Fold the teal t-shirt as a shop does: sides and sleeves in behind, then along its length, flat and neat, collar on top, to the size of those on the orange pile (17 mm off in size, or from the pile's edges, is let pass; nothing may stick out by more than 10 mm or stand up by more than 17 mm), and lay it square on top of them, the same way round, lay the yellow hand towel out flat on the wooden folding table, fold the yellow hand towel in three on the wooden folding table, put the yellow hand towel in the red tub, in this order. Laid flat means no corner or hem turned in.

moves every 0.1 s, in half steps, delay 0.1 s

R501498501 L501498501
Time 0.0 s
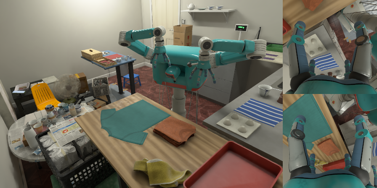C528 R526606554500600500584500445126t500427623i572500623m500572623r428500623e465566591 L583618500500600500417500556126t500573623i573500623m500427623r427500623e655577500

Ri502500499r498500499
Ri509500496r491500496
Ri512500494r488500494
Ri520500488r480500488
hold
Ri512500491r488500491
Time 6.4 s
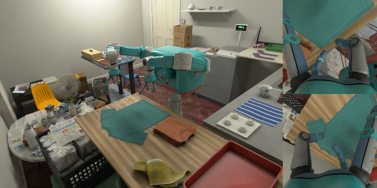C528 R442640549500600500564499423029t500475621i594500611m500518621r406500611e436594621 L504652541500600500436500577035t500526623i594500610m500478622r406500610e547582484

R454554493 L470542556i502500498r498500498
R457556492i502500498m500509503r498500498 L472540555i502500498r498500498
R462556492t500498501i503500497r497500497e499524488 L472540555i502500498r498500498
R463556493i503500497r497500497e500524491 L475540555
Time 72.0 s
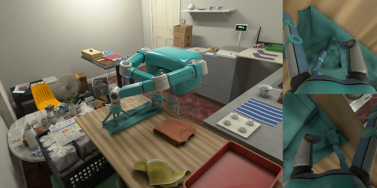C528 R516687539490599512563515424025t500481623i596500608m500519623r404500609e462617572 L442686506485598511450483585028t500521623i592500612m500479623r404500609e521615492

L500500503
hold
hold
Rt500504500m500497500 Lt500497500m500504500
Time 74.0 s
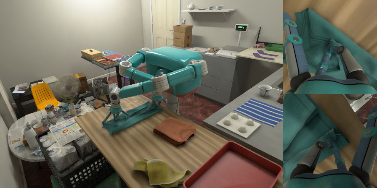C528 R516687540490599512563515424000t500503622i593500611m500508626r407500611e462618572 L441687507484598511449482584000t500504624i593500611m500497627r405500610e520616493

Rt500524478i495500504r505500504 Lt500471475i495500504r507500505
Ri495500504r506500504 Li495500504m500545457r506500504
Rt500524479i494500504r506500504 Li494500504r505500504
Ri494500504r506500504 Li494500504r506500504
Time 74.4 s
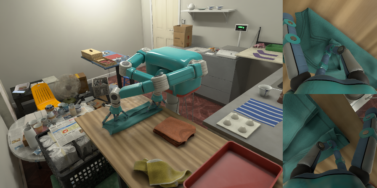C528 R516687540490599512563515424000t500504621i588500615m500508626r412500615e462618572 L441687507484598511449482584000t500503623i590500614m500497627r412500615e520616493

Ri495500503r506500503 Li494500504
Ri495500503r506500503 Li494500503
Ri496500502 Li495500503r503500502
Ri496500502r505500502 Lr503500502
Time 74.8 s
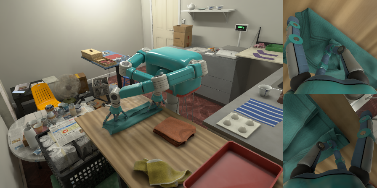C528 R516687540490599512563515424000t500504621i582500619m500508626r420500620e461618572 L441687507484598511449482584000t500503623i581500619m500497627r417500619e520616493

Rr504500502 Li496500502
R501496501i497500501 L503490500i497500501r501500500
R501492501499500499500i497500501 L504476502499498499500
R503488500i497500501 L504464499497496497500i498500501
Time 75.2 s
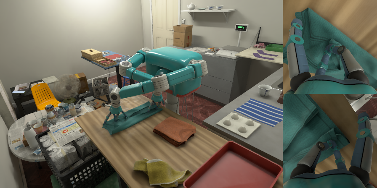C528 R516687540490599512563515424000t500504621i578500621m500508626r424500622e461618572 L442686507484598511449482584000t500503623i577500621m500497627r420500620e520614492

R504486502497500497500i498500501 L507456496494496497500r502500501
R504484502494500497500 L510454493493496496500t500473477r504500502
R504484499494502497500 L513450491493494496500
R504484499496502496500 L516448488493492496500i499500500
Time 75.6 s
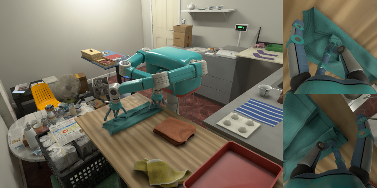C528 R516684540493599509563512423000t500504621i576500622m500508626r425500622e460616573 L443677506487599507446487583000t500503623i576500622m500497627r422500621e521608491

R506484497496500496500 L520448484492492494500t500496498i504500498m500509495r498500499
R507484496494500497500t500493502i508500496m500496497r492500496 L523448478492492494500i509500495m500507493r492500495
R507482496494500497500i514500492r487500493 L528450474492492494500i512500493m500508492r489500493
R507484496496500496500t500493501i516500491m500496497r485500491 L531454469493492496500t500494497i505500497m500511491r495500497
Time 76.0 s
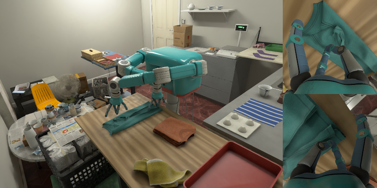C528 R517682539495600506563508423000t500503621i576500622m500508626r423500621e459616573 L447668502490599501441493581000t500503623i579500621m500495627r421500620e523601489

R509484495497500497500t500499499i512500492m500493496r488500492 L531460469493492496500t500494496i495500503m500513491r506500503
R510486493496500498500t500501498i506500496m500492496r494500495 L534466469494490497500t500497498i494500503m500510494r506500503
R512486492496500498500t500502498i500500499m500492496r499500499 L534472469497490500500t500501499i497500502m500505496r503500502
R512486492497500497500i498500501r503500502 L535478467500492500500i505500497m500506496r494500497e529476473
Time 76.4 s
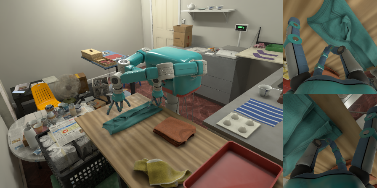C528 R519679537498600503563504422000t500497622i592500612m500507625r409500612e459614573 L454659494493600495435499576000t500502622i580500620m500493625r420500620e530593483

R510488493497500497500 L531482469501492499500t500500499i508500495m500507496r492500496
R509490495i497500502r504500503 L528484471500492500500t500498499m500508496
R509492495499500499500 L525488477500494500500t500498499i503500498
R507494496499500499500i497500502 L519492485500496500500r500500499
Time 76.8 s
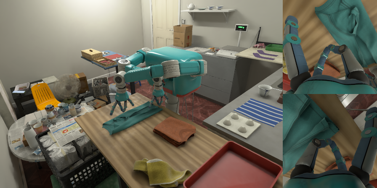C528 R521677535499600501563501422000t500497621i589500614m500506625r412500615e460614573 L460656487493600495431499572000t500503622i586500616m500493625r413500616e536589478

Lm500507496
Rt500501499 L503498500t500499499
Ri499500501 Lr499500500
Rm500494496
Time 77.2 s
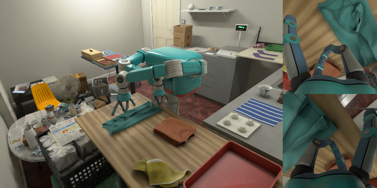C528 R521676535500600501563501422000t500497621i587500615m500506625r413500616e460614573 L462656486493600495430499571000t500503622i587500616m500493625r414500616e537589477

Lr500500501
Rt500501499m500495497 L498498504t500500499m500505496
R497498503t500494501i503500498m500502499r498500498 L491504514500506500500t500507501i503500498m500498499r498500499
R496500504501500501500t500484501i507500495m500513500r493500495 L484512523500510500500t500519502i507500495m500485500r494500496
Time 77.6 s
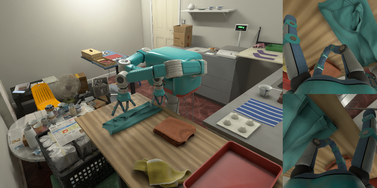C528 R521676535500600501563501422000t500496621i586500616m500506624r413500616e460614573 L461656486493600495430499572000t500503621i587500616m500494624r413500616e536590478

R494502508t500479501i509500493m500520500r492500494 L476518533499514499500t500524501i508500494m500477500
R494502508503500503500t500483501r493500495 L473522536499516499500t500519500i507500494
R491502508r496500496 L472526540499518499500t500510500m500487500r497500497
R491502508503498503500t500497500i502500498m500505500e499496501 L473528542500518497500r497500497
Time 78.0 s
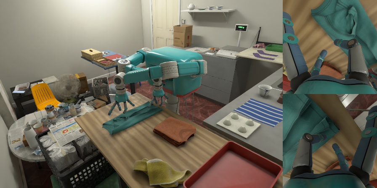C528 R520677536499600502563503422033t500476622i595500610m500522624r405500610e459614573 L456661493494600495439500579038t500526622i594500610m500475624r409500613e529594483

R490504510503498503500m500501500e499496501 L474532543500520497500m500499500
R491504508503500503500t500501500r497500497e499498501 L476532542499522499500r496500497
R493504510503500503500r497500497e493498504 L479532539499524499500t500499500
R493502510503500503500 L482532536500526500500r497500497
